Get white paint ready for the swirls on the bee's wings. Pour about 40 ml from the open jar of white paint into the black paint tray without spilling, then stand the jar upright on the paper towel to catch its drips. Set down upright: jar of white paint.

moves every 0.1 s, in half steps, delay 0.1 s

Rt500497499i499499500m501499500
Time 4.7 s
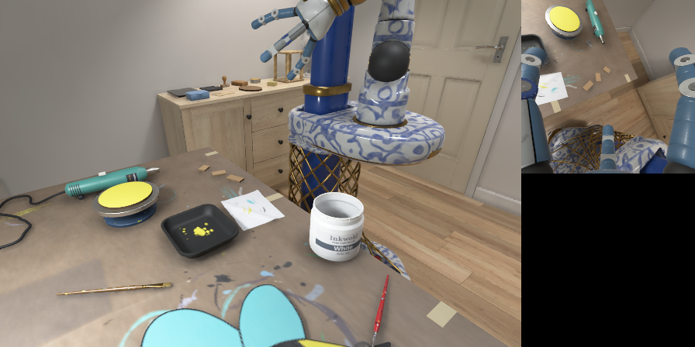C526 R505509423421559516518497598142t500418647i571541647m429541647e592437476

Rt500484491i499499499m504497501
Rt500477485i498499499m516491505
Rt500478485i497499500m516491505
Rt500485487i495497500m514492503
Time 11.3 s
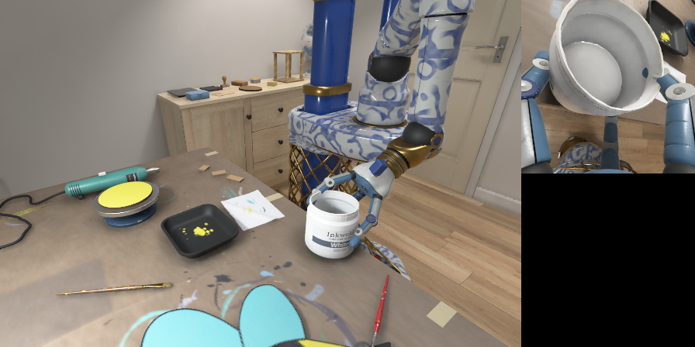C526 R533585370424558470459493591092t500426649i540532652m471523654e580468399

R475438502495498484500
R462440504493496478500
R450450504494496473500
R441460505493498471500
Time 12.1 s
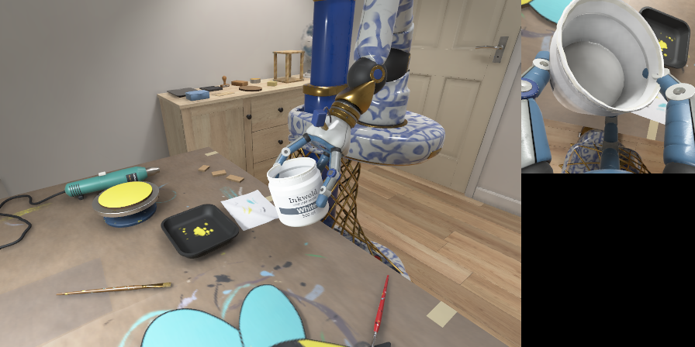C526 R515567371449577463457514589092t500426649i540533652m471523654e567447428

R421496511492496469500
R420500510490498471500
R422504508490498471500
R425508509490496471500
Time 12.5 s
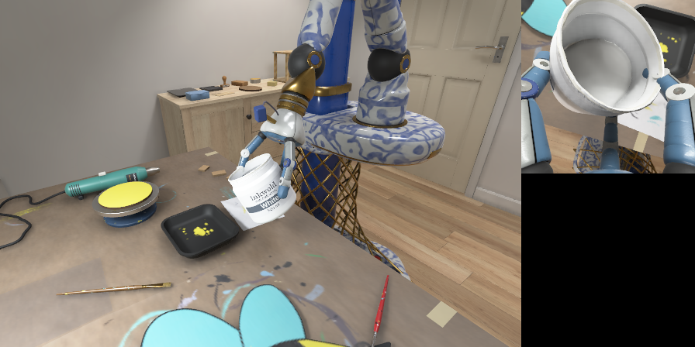C526 R498567373469585458460529587092t500426649i540533652m471523654e550450439

R431512507490496471500
R441516505491498472500
R453516505492498477500
R466514503493498483500
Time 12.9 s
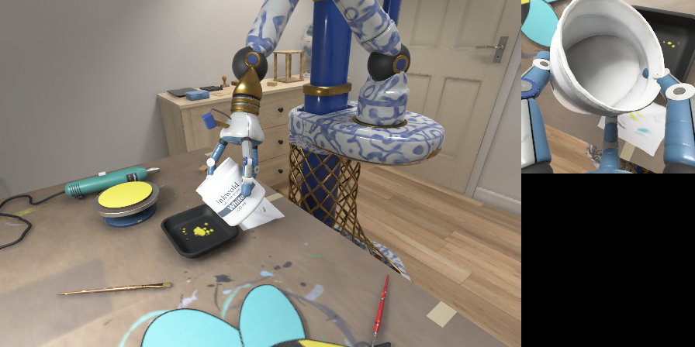C526 R484570375490587453466542584092t500426649i540533652m471523654e533460447

R477510501494500487500
R488504500497500492500
hold
R502500499498500501500
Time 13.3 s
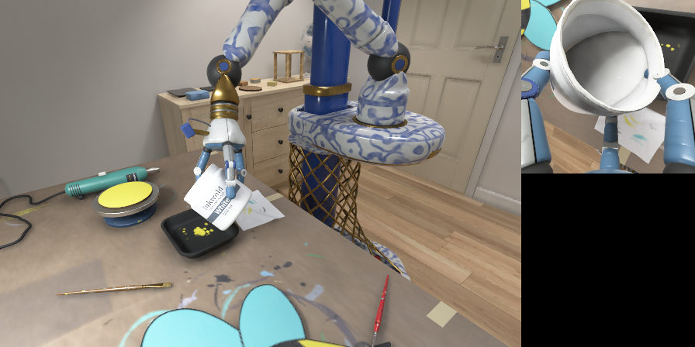C526 R478572376500587450470548583092t500426649i540533652m471523654e527466448

hold
hold
hold
hold
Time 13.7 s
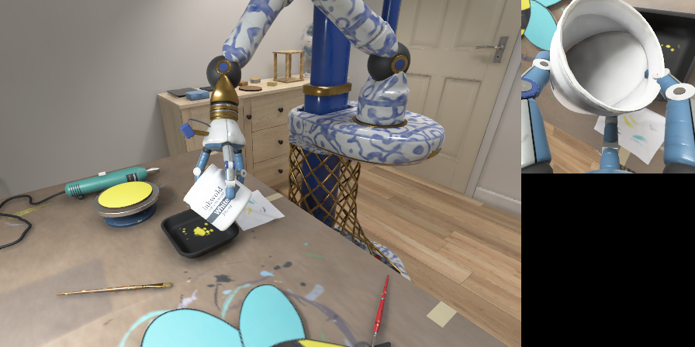C526 R478573376499586450470548582092t500426649i540533652m471523654e526466448

hold
hold
hold
R498498501497500488500
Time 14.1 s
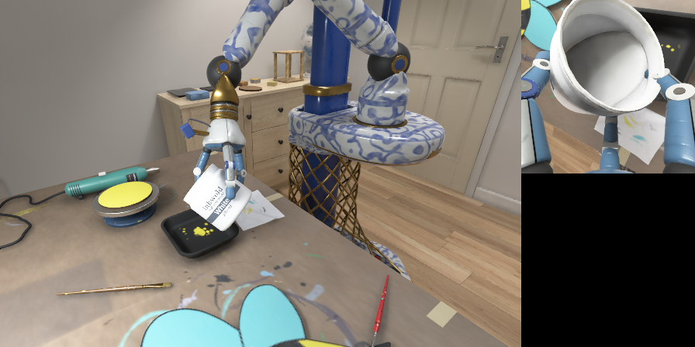C526 R478573376499586450470548582092t500426649i540533652m471523654e526466448

R497500502495500477500
R494502502493500476500
R494502502495500477500
R494502502496500479500
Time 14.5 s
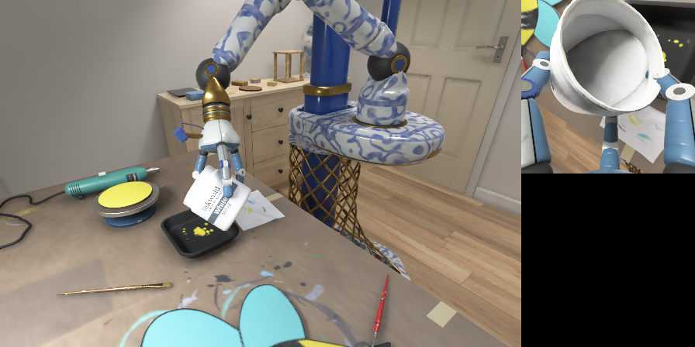C526 R478573376511584447477554581092t500426649i540533652m471523654e522471449

R496502501495500482500
R498502501497500488500
R498502501497500492500
hold
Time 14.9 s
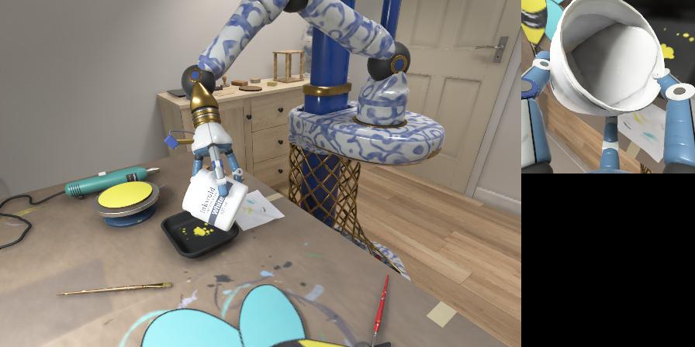C526 R478574376522581445484558580092t500427649i540533652m471523654e518477449

R500498500499500498500
hold
hold
hold
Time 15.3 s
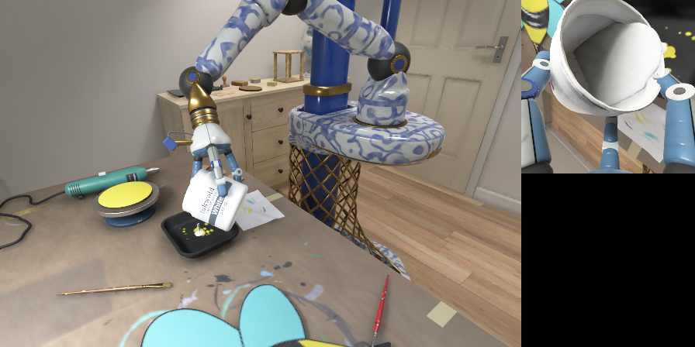C526 R477574376524580445486559579092t500427649i540533652m471523654e518478449

hold
hold
hold
hold
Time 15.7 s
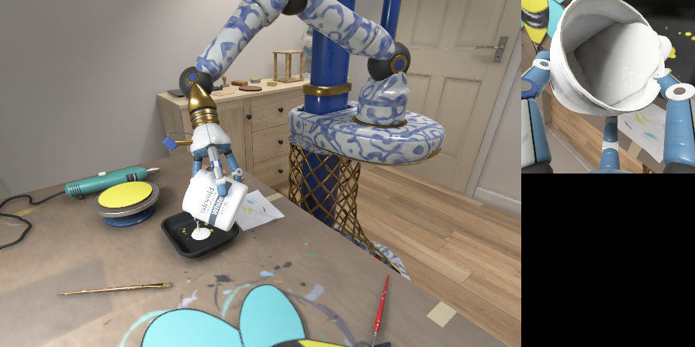C526 R477574376524580445486559579092t500427649i540533652m471523654e518478449

hold
hold
hold
hold
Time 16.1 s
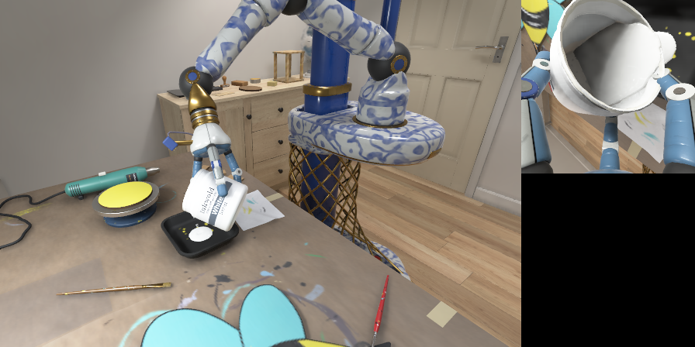C526 R477574376524580445486559579092t500427649i540533652m471523654e518478449

hold
hold
hold
hold
